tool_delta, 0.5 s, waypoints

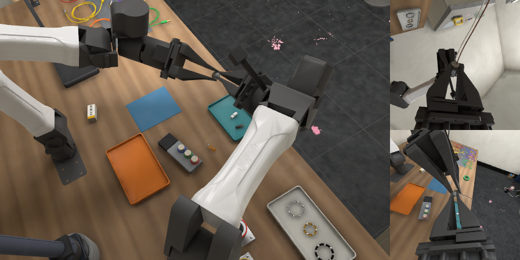R -10 540 479, -58 39 71, 60 -38 70, 8. L -28 563 508, 92 22 -33, 40 -55 73, 16. Camera 796, -10 83 55, 99 12 0

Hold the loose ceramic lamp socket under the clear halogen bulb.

R500500500500500500497 L496500501500498501497
